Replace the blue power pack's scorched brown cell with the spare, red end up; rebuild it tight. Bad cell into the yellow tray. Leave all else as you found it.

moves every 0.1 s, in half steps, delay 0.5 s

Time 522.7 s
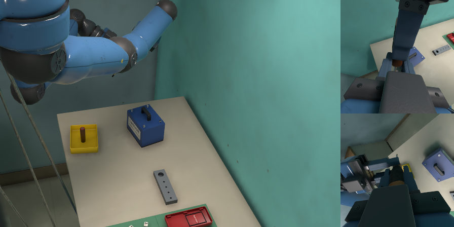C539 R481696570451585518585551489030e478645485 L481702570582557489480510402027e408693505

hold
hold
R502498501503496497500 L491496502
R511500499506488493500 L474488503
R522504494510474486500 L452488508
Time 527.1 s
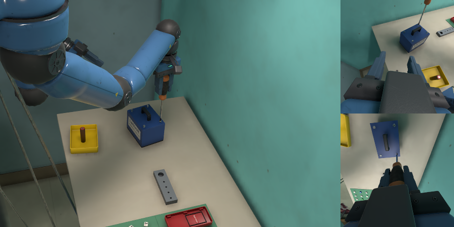C539 R513712541500600500587499549030e477665470 L453719576582556489481510402055e412693503

R501504498499610502500
R498504499499610502500
R498504499500612500500
R498504499500612500500
R498504499499612502500
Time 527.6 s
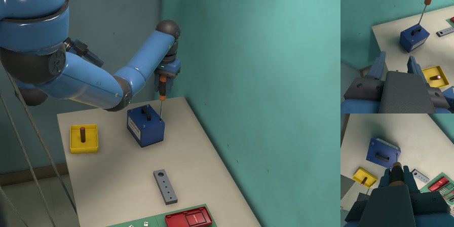C539 R513713540501600500586499449030e476666470 L453719576582556489481510402055e412693503

R498504499499612502500
R498504499500610500500
R498504499500610500500
R500504500502612501500
R500504500502612501500
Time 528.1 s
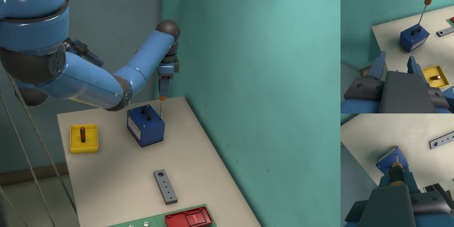C539 R512713540501600500500500400030e476665470 L453719576582556489480510402055e412693503

R500504500501610502500
R500504500499610502500
R499504502500604500500
R498504499500566500500
hold
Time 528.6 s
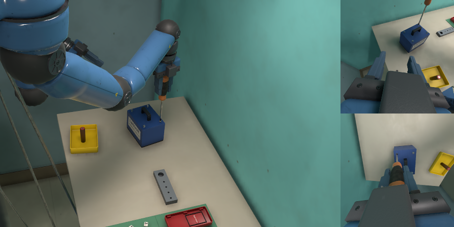C539 R512713540500600500413500450030e476665470 L452719576582556489480510402055e412693503

R500504500
hold
R500502500
R500492500
R500482500500494500500
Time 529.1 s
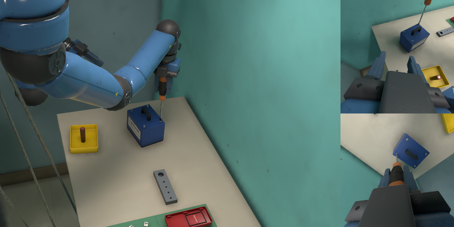C539 R512713541500600500404500527030e476665470 L453719576582556489481510402055e412693503

R501482498500454500500
R499492498500412500500
R499498498500394500500
R498500499500390500500
R500500500499388502500
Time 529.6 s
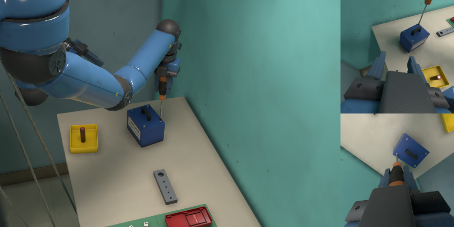C539 R512712541500600500404500527030e476665470 L453719577582556489481510402055e412693503

R501500498499390502500
R501498498500390500500
R501498498500388500500
R500498500500388500500
R500498500500390500500
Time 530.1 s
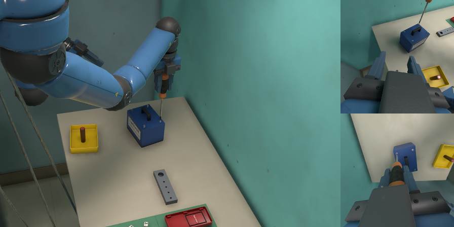C539 R512710540500600500417500445030e476665470 L453719576582556489480510402055e412693503

R500500500500390500500
R500500500500390500500
R502502501500390500500
R502504501500388500500
R500504500500388500500
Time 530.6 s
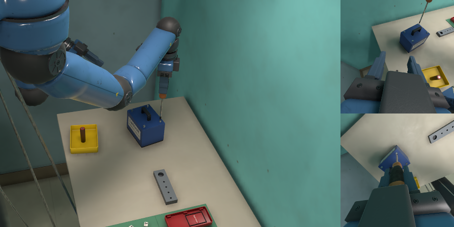C539 R513710540500600500506500400030e477665470 L453719577582556489480510402055e412693503

R500504500500398500500
R500508500500436500500
R500510500500484500500
R499508498500544500500
R499504498500590500500
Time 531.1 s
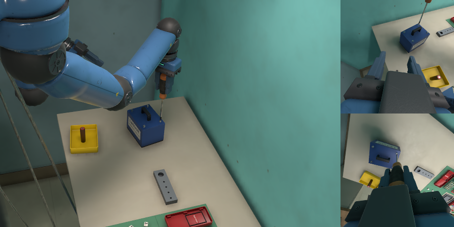C539 R513711540500600500590500456030e477665470 L453719577582556489480510402055e412693503

R499504498500608500500
R500502500498610499500
R500502500498610499500
R499502498500612500500
R499502498500612500500
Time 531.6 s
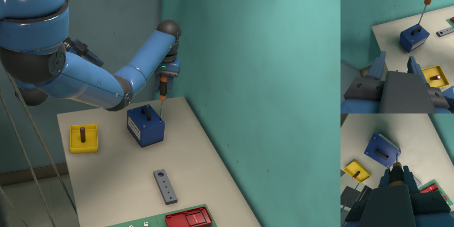C539 R513713540500600500595500469030e477665470 L453719576582556489481510402055e412693503

R499502498500610500500
R498502499500610500500
R498502499500612500500
R500502500499612502500
R500502500499610502500
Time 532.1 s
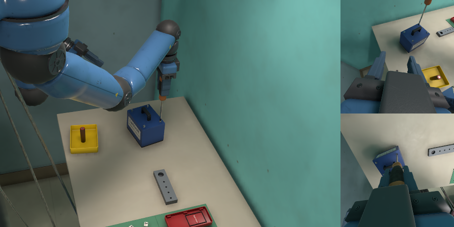C539 R513713540500600500521500402030e476666470 L453719577582556489481510402055e412693503

R500502500500610500500
R498502499500610500500
R498502499500610500500
R500502500500604500500
R500502500500564500500
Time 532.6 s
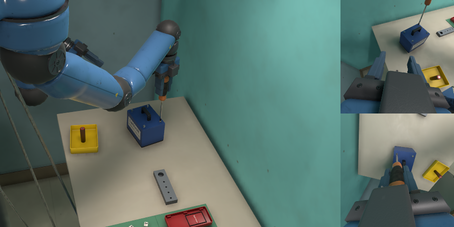C539 R513713540500600500433500426030e476666470 L453719576582556489480510402055e412693503

R500502500500522500500
hold
hold
R500492500
R500482500500492500500
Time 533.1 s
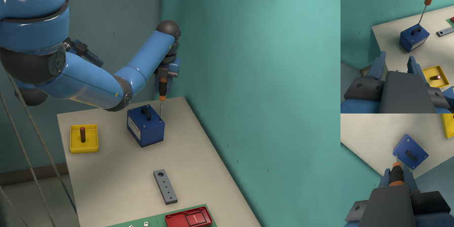C539 R512713540500600500403500524030e476666470 L453719576582556489481510402055e412693503

R500482500500450500500
R498492499500406500500
R498498499500386500500
R501500498500382500500
R501500498500382500500
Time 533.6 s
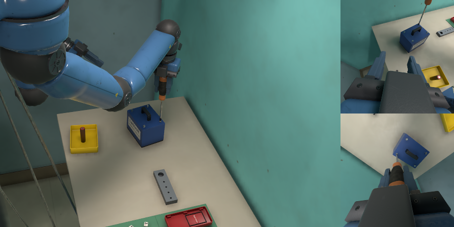C539 R512712540500600500404500527030e476666470 L453719577582556489480510402055e412693503

R501498498500382500500
R500498500500382500500
R500498500498382499500
R500498500498382499500
R500500500500380500500
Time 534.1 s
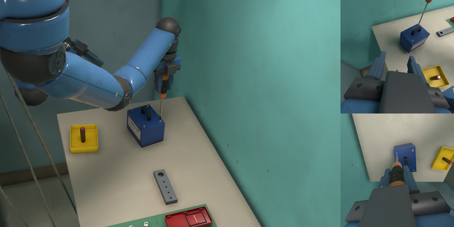C539 R512710540500600500420500440030e476665470 L453719577582556489480510402055e412693503

R502500499499380502500
R502498499500382500500
R502498501500382500500
R500500500500382500500
R499498502500382500500
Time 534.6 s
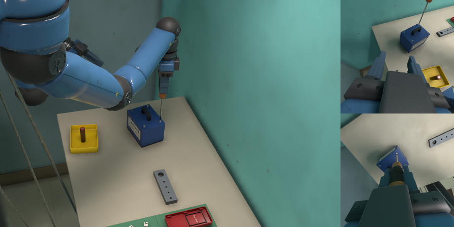C539 R512710540500600500519500402030e476665470 L453719577582556489480510402055e412693503

R499498502500382500500
R500500500500382500500
R500500500500382500500
R500502500500382500500
R498502501500382500500
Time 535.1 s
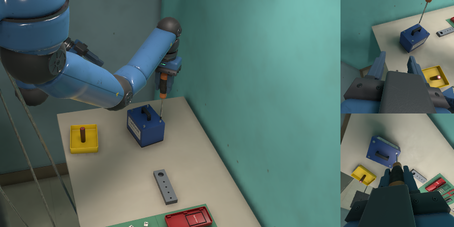C539 R513710540500600500597500474030e477665470 L453719577582556489480510402055e412693503

R498504499500382500500
R498504499500388500500
R500508500500430500500
R500512500500484500500
R500508500500546500500
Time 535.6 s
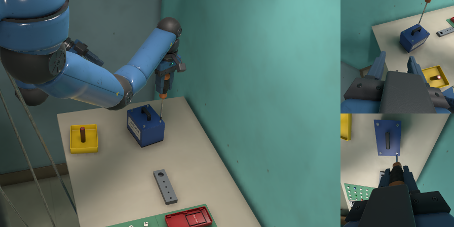C539 R513711541500600500566500575030e477665470 L453719577582556489480510402055e412693503

R501504498500594500500
R501502498500616500500
R501502498500620500500
R501502498500618500500
R501502498500618500500
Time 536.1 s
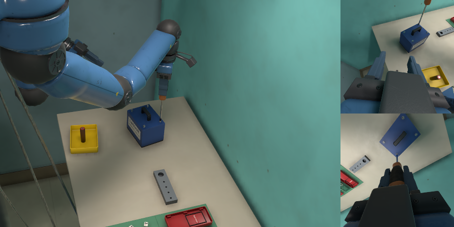C539 R513713541500600500514500599030e477665470 L453719577582556489481510402055e412693503

R501502498500618500500
R501502498498618499500
R501502498498620499500
R498502499500620500500
R499502498500618500500
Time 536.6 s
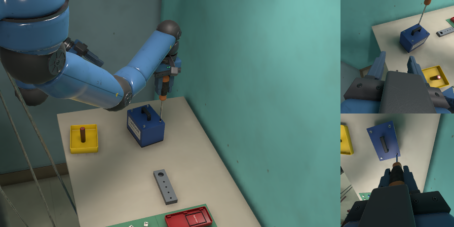C539 R513713540500600500594500535030e477665470 L453719577582556489481510402055e412693503

R499502498500618500500
R498502499500618500500
R498502499500618500500
R498502499500618500500
R500502500499618502500
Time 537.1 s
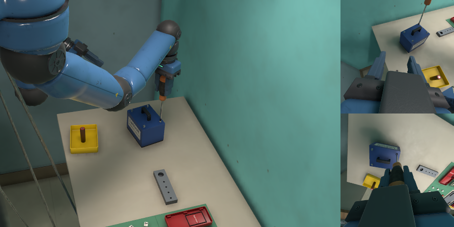C539 R513713540500600500572500430030e477665470 L453719577582556489480510402055e412693503

R500502500499618502500
R498502499500620500500
R498502499500620500500
R498502499500618500500
R500502500500618500500
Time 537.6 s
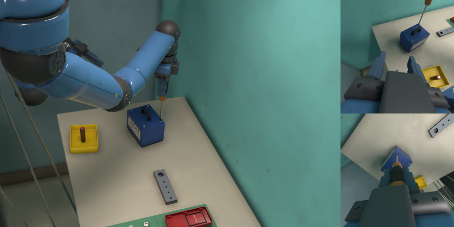C539 R512713540500600500469500405030e476666470 L453719576582556489480510402055e412693503

R499502502500610500500
R500502500500568500500
R500502500500524500500
hold
hold
